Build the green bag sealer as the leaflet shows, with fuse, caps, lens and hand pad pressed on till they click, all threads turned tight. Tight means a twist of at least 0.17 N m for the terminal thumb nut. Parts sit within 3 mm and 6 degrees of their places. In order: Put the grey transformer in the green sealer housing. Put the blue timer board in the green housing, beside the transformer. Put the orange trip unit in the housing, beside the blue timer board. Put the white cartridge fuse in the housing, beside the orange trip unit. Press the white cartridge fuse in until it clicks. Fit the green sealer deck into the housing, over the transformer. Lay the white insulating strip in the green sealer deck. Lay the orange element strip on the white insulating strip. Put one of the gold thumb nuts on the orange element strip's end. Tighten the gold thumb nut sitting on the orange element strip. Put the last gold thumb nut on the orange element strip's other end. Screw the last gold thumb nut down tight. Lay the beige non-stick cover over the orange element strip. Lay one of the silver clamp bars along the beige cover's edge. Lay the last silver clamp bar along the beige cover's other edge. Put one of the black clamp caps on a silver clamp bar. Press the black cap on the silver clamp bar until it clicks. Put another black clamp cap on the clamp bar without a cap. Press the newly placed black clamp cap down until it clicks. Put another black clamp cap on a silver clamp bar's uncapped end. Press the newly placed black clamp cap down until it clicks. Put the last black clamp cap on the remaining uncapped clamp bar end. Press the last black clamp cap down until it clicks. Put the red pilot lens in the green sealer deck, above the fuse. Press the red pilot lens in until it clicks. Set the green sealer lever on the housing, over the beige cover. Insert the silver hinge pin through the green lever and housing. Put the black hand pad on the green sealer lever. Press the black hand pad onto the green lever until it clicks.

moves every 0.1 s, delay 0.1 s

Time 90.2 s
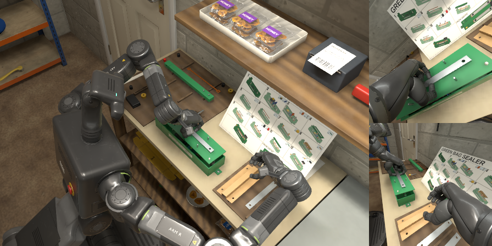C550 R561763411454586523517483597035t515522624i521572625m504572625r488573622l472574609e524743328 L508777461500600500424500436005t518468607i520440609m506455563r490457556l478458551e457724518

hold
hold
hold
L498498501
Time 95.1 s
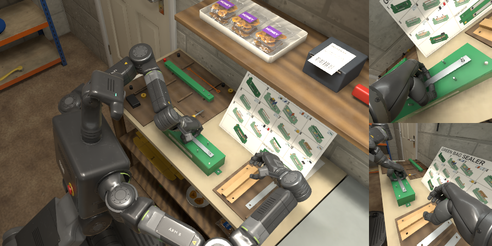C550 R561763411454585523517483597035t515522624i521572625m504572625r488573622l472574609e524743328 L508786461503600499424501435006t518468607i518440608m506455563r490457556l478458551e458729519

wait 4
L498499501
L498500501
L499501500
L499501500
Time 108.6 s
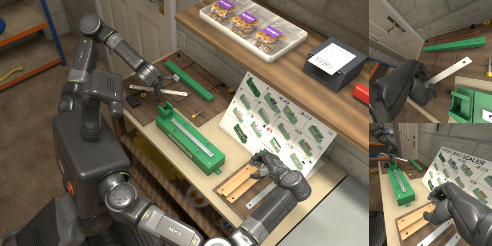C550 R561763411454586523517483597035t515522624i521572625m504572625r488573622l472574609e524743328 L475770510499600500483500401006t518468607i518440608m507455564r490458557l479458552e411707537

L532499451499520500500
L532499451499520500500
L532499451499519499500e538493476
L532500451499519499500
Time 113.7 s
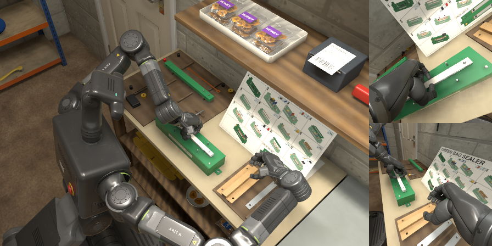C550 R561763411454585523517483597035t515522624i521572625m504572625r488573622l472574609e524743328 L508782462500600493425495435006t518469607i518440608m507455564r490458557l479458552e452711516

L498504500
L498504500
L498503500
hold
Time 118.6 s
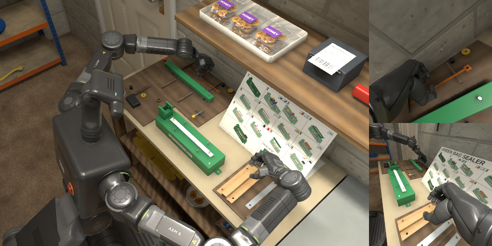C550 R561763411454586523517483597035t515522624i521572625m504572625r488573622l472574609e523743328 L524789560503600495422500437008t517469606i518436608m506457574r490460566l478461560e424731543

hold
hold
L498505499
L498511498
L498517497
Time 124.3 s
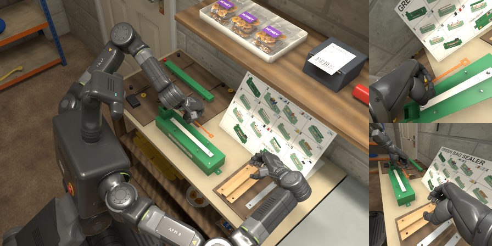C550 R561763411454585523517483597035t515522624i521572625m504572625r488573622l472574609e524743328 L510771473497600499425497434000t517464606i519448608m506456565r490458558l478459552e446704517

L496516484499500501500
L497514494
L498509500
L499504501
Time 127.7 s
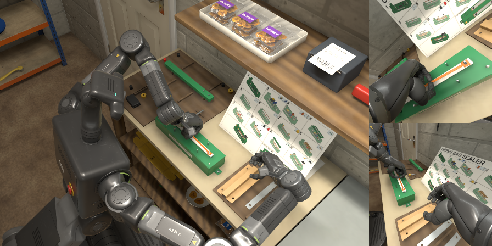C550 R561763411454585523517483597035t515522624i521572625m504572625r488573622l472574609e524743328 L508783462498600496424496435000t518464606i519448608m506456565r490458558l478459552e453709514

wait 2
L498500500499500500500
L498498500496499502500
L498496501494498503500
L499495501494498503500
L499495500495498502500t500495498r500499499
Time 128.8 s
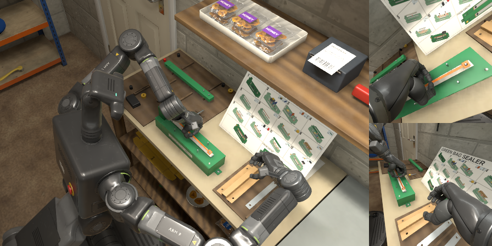C550 R561763411454585523517483597035t515522624i521572625m504572625r488573622l472574609e524743328 L508782462494599487427487433000t517464607i519449607m506456565r490458557l478459552e451711517

hold
L499501500
hold
L499501501
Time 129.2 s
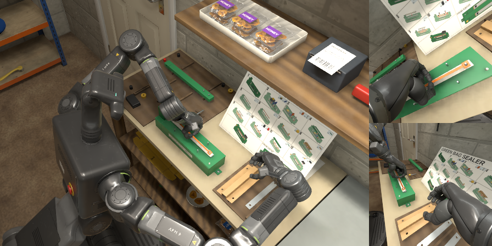C550 R561763411454586523517483597035t515522624i521572625m504572625r488573622l472574609e524743328 L508782462494599487426487434000t517464606i519449607m506456565r490458557l478459552e451711517

L499499501
hold
hold
hold
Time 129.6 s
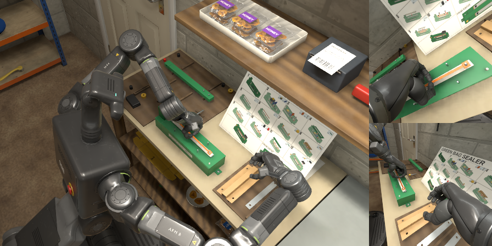C550 R561763411454585523517483597035t515522624i521572625m504572625r488573622l472574609e524743328 L508782462494599487426487434000t517464606i519449607m506456565r490458557l478459552e451711517

hold
hold
L500500501498500501500
L499499501495500503500
L499497501493499504500t500495497i500502500
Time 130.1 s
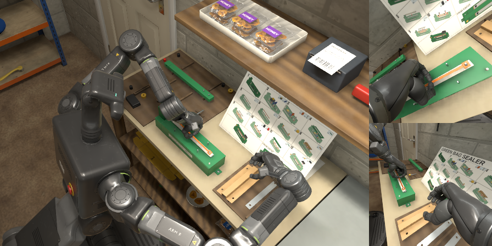C550 R561763411454585523517483597035t515522624i521572625m504572625r488573622l472574609e524743328 L508782462493599486427486434000t517464606i519449607m506456565r490458557l478459552e451711517

L499496500492499505500
L499496500494499504500
L498498500497500502500
L498500500
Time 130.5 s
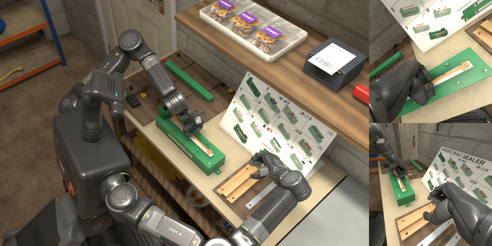C550 R561763411454585523517483597035t515522624i521572625m504572625r488573622l472574609e524743328 L508782462488597478428476434000t517464607i519449608m506456565r490458557l478459552e450714520

L499502500
L499502500
L499501500
L499500500
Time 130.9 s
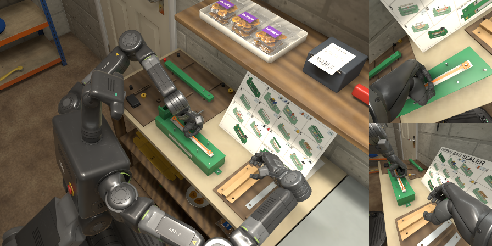C550 R561763411454585523517483597035t515522624i521572625m504572625r488573622l472574609e524743328 L508782462487596476429474435000t517464607i519449608m506456565r490458557l478459552e450714520

L499500501
L499500501
L498500501
hold
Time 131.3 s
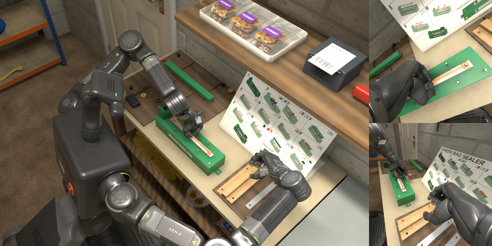C550 R561763411454585523517483597035t515522624i521572625m504572625r488573622l472574609e524743328 L508782462487596476429474435000t517464607i519449608m506456565r490458557l478459552e450715520

L498501500
hold
L498501500499500500500
L498501501
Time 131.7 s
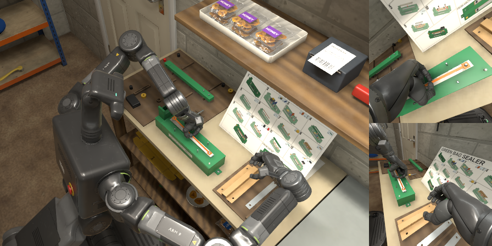C550 R561763411454585523517483597035t515522624i521572625m504572625r488573622l472574609e524743328 L508783462487596476429474435000t517464606i519448608m506456565r490458557l478459552e450715520

L499502501499501499500
L498500500500500500500
hold
hold
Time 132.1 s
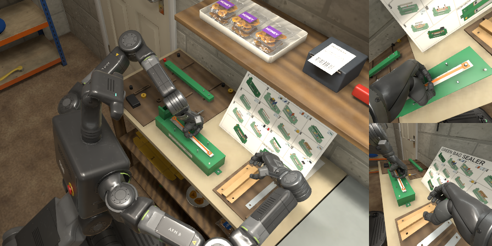C550 R561763411454585523517483597035t515522624i521572625m504572625r488573622l472574609e524743328 L508783462488596475428474436000t517464606i519448608m506456565r490458557l478459552e450715521

hold
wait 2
L498499500498500500500
L498497501495499501500
L499495502493499502500t501494496
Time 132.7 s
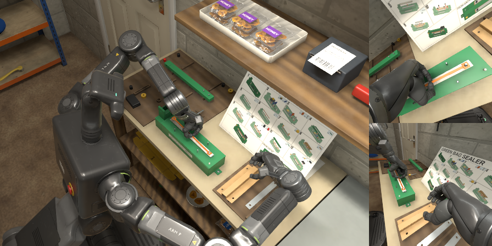C550 R561763411454585523517483597035t515522624i521572625m504572625r488573622l472574609e524743328 L508783462487596474429472435000t517464606i519448608m506456565r490458557l478459552e450715521

hold
hold
L498501500
L498502500
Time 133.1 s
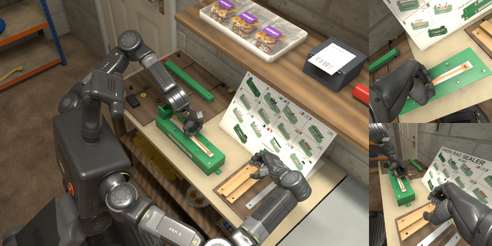C550 R561763411454585523517483597035t515522624i521572625m504572625r488573622l472574609e524743328 L508782462485594469430468436000t517464606i519448608m506456565r490458557l478459552e448717523

L499502500
L499501500
hold
L499500501
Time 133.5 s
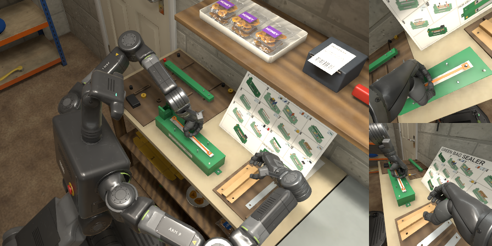C550 R561763411454585523517483597035t515522624i521572625m504572625r488573622l472574609e524743328 L508783462486594469430468436000t517464606i519448608m506456565r490458557l478459552e449717523

L498500501
L498501501
L498501500
hold
L499501500
L499502500499500500500
L499499500500500500500
L498500500500500500500
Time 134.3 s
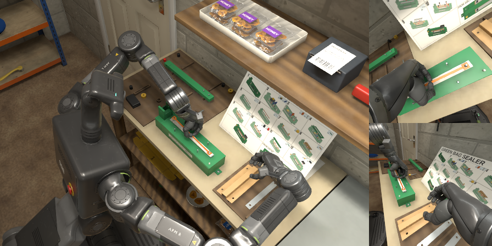C550 R561763411454585523517483597035t515522624i521572625m504572625r488573622l472574609e524743328 L508783462486594468430468436000t517464605i519448608m506456565r490458557l478459552e449718523

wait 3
L499500500
hold
L498500500499499500500
L498498500498499500500
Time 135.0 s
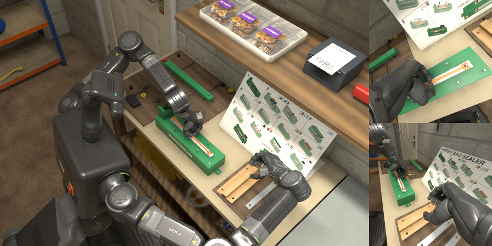C550 R561763411454585523517483597035t515522624i521572625m504572625r488573622l472574609e524743328 L508783462486594468430468436000t517464605i519448608m506456565r490458557l478459552e449718523

L499497500497499500500
L499495500497499500500
hold
hold
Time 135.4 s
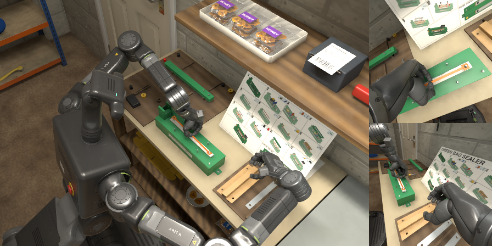C550 R561763411454585523517483597035t515522624i521572625m504572625r488573622l472574609e524743328 L508782461486592465431465436000t517464606i519448608m506456565r490458557l478459552e448718524

L499500501
L499502501
L499502500
L499501500
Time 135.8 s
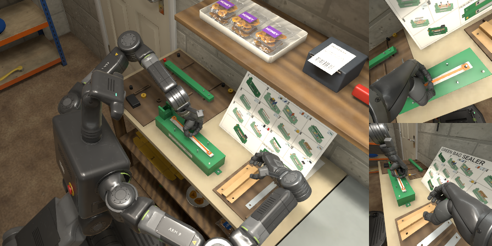C550 R561763411454585523517483597035t515522624i521572625m504572625r488573622l472574609e524743328 L508783462486592464431465436000t517464606i519448608m506456565r490458557l478459552e448718525

Lt501495498
L499500501
hold
L498501501
L498501500
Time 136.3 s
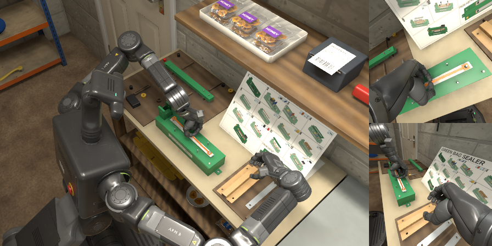C550 R561763411454585523517483597035t515522624i521572625m504572625r488573622l472574609e524743328 L508783462486592464431465436000t517464606i519449608m506456565r490458557l478459552e448719525

hold
L499499500
hold
hold
L498499500
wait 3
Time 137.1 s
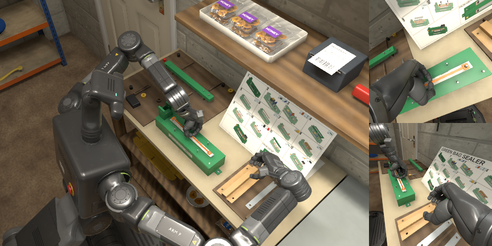C550 R561763411454585523517483597035t515522624i521572625m504572625r488573622l472574609e524743328 L508783461486592465431465436000t517464606i519448608m506456565r490458557l478459552e448719525

L499497500
hold
L498497500500499500500
hold
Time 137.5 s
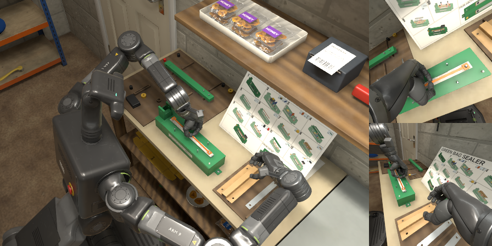C550 R561763411454585523517483597035t515522624i521572625m504572625r488573622l472574609e524743328 L508782461486592464431465436000t517463606i519448608m506456565r490458557l478459552e448719525

L498498500500499500500
hold
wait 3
L499500500499500499500
hold
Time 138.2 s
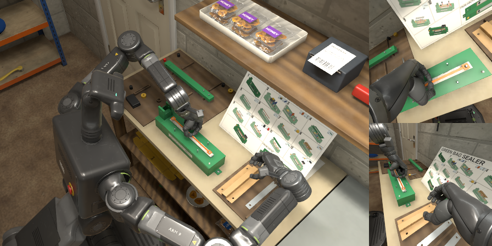C550 R561763411454585523517483597035t515522624i521572625m504572625r488573622l472574609e524743328 L507782461486592464432465435000t517463606i519448608m506456565r490458557l478459552e448718525

L498501501499500499500
L498500501499500499500
L498500501499500499500
L499499500499500499500
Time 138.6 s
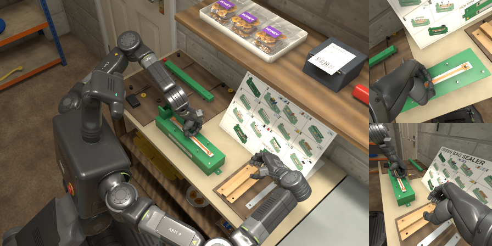C550 R561763411454585523517483597035t515522624i521572625m504572625r488573622l472574609e524743328 L507783461487592463432465436000t517463606i519448608m506456565r490458557l478459552e447719525

L499500500499500499500
L499500500499500499500
L498501501499500499500
L498501500499500499500
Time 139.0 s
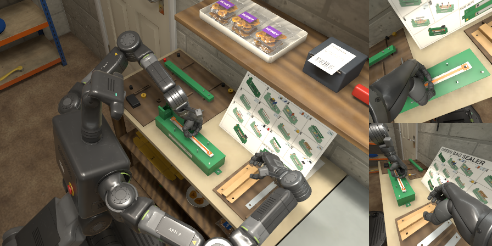C550 R561763411454585523517483597035t515522624i521572625m504572625r488573622l472574609e524743328 L507783461488592462431465436000t517463606i519448608m506456565r490458557l478459552e447719526

L499499500500500500500
hold
hold
hold
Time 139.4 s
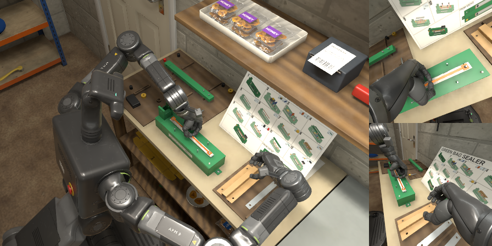C550 R561763411454585523517483597035t515522624i521572625m504572625r488573622l472574609e524743328 L508783461489592462431465437000t517464606i519448608m506456565r490458557l478459552e447720526

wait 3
L498498500
L498497500
hold
L499498501499501499500
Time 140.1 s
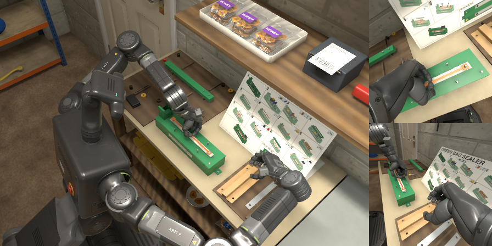C550 R561763411454585523517483597035t515522624i521572625m504572625r488573622l472574609e524743328 L507782461489592462431465437000t517463606i519448608m506456565r490458557l478459552e447719526

hold
hold
L499499501499500499500
hold
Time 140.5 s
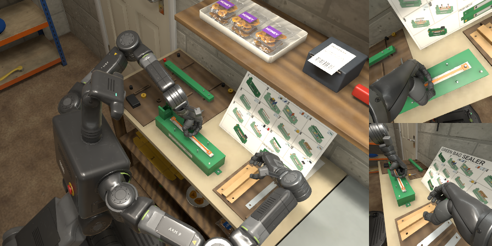C550 R561763411454585523517483597035t515522624i521572625m504572625r488573622l472574609e524743328 L507782461489591461430465438000t517463606i519448608m506456565r490458557l478459552e446720527

hold
hold
L499499501499501499500
Lt501494496
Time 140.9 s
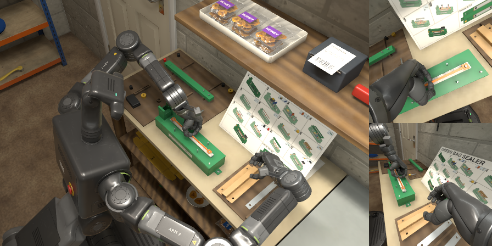C550 R561763411454585523517483597035t515522624i521572625m504572625r488573622l472574609e524743328 L508782461490591460430465438000t517463606i519448608m506456565r490458557l478459552e446720527

hold
L499499500
hold
L498500500499499500500
hold
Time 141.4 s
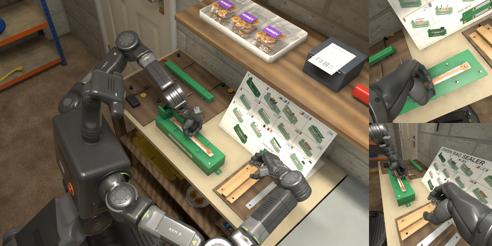C550 R561763411454585523517483597035t515522624i521572625m504572625r488573622l472574609e524743328 L508782461490591459429465439000t517463606i519448608m506456565r490458557l478459552e445721528

L498499500499499499500
L499499500
hold
hold
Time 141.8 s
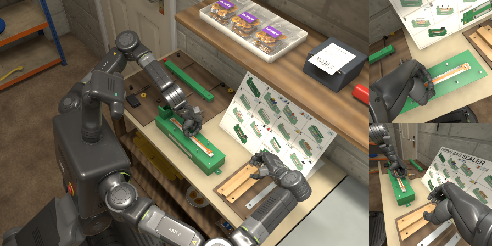C550 R561763411454585523517483597035t515522624i521572625m504572625r488573622l472574609e524743328 L508783461491590458430465438000t517463606i519448608m506456565r490458557l478459552e445721528

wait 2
L499500500501500500500
hold
L499500500501500501500
L499500501501500501500
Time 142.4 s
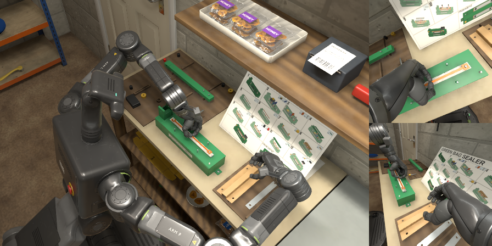C550 R561763411454585523517483597035t515522624i521572625m504572625r488573622l472574609e524743328 L508783461491591459430465438000t517463606i519448608m506456565r490458557l478459552e445721528

L498500501501500501500
hold
hold
L499500500t501495497
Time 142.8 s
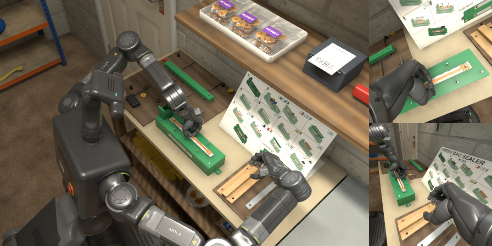C550 R561763411454585523517483597035t515522624i521572625m504572625r488573622l472574609e524743328 L507783461490591460430465438000t517463606i519448608m506456565r490458557l478459552e446721527

Lt501497499i500501500
Lt500501500i500500501
Li500499500
Lt500502500i500498501
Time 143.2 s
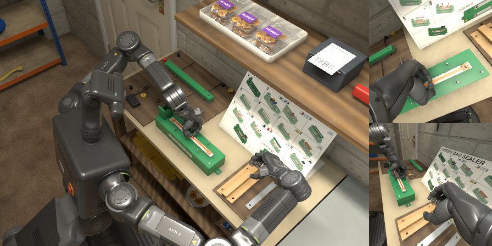C550 R561763411454585523517483597035t515522624i521572625m504572625r488573622l472574609e524743328 L508783461490591460430465437000t517464606i519449608m506456565r490458557l478459552e446721527

Lt500503500i499496501
Lt500503500i499495501
Lt500501500i499495501
Lt500498500
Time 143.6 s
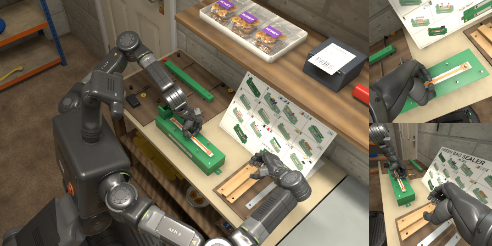C550 R561763411454585523517483597035t515522624i521572625m504572625r488573622l472574609e524743328 L507783461490591460430465438000t517466606i519447607m506456565r490458557l478459552e446721527

L499499501t500502500i498489501m500500502r500500502l500500502
L499498500i498488500m500502504r500501504l500501504
Li498489500m500502505l500501503
Li500498500m500500506
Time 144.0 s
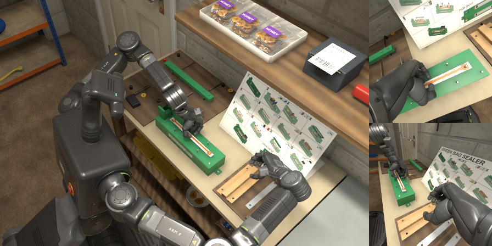C550 R561763411454585523517483597035t515522624i521572625m504572625r488573622l472574609e524743328 L508783461489591460430465438007t517468606i517435608m506457567r490458560l478460555e446721527

Li500503500m500499505r500500502l500500502
Lm500499504l500500503
Lr500500502l501500502
Lr500500502l501500502
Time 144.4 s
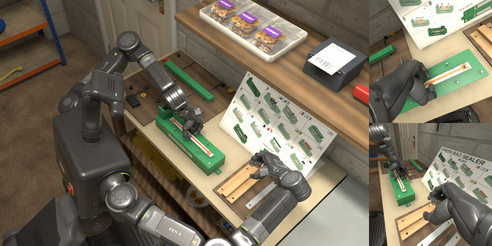C550 R561763411454585523517483597035t515522624i521572625m504572625r488573622l472574609e524743328 L508783461490591460430465438007t517469606i518436608m506457573r490459562l478460558e446721527

Li500501500r500500502
L498497501
L498490501r500501501l500501501
L499483500r500501501
L499480500
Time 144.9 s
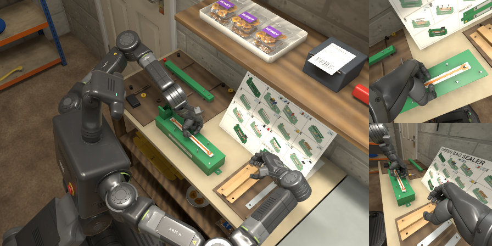C550 R561763411454585523517483597035t515522624i521572625m504572625r488573622l472574609e524743328 L507781461490591460430465437007t517469606i518437608m506456574r490459565l478461559e446720527

L499483500r500500501
L499490501r500500501
hold
hold
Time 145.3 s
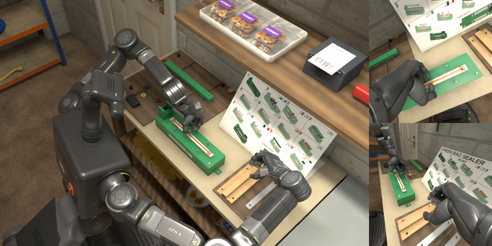C550 R561763411454585523517483597035t515522624i521572625m504572625r488573622l472574609e524743328 L508776461490591460430465438007t517469606i518437608m506456574r490460566l478461560e445718527

hold
Lt501504505i499495507m499500506
Lt501516515i499482516m499495524
L498499500t500531517i501468516m498470544
Lt500535511i504468508m498447543
Lt499527503i505479502m499451526
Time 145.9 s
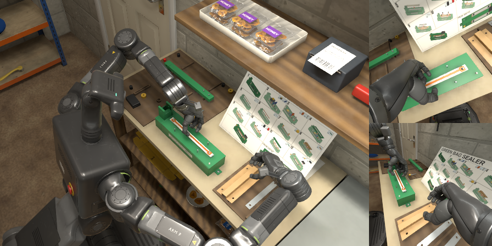C550 R561763411454585523517483597035t515522624i521572625m504572625r488573622l472574609e524743328 L508776461490591460430465438035t518484621i516418624m505451600r490460566l478461560e445718527

Lt498514499i506490499m503464506
Lt498506499i504495499m503483500
hold
Lm501497500
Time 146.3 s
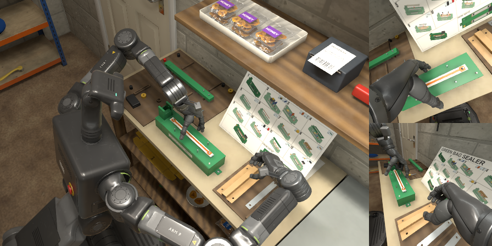C550 R561763411454585523517483597035t515522624i521572625m504572625r488573622l472574609e524743328 L507776461490591460430465438096t516511623i523396625m505397625r490460566l478461560e445718527

hold
L498498502500501500500t500497501i500507501m500503500
L494494507501503500500t499491501i500513501m500509500
L488490514502505499500t499489501i500515501m500512500
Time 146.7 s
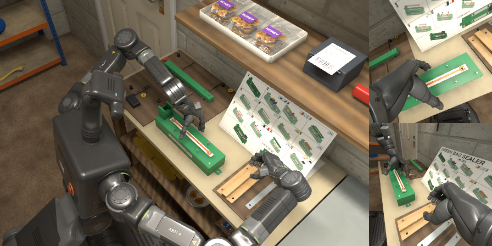C550 R561763411454585523517483597035t515522624i521572625m504572625r488573622l472574609e524743328 L507775462489591460430465438096t516511623i524399625m507396625r490460566l478461560e445718527

L478483526503509498500t500488500i500513500m500512500e470495518
L470477537504512497500t500489500i500512500m500512500e455495525
L465473544505515496500t500488500i500512500m500512500e446499527
L463475546506516496500t500486500i500512500m500512500e443506526
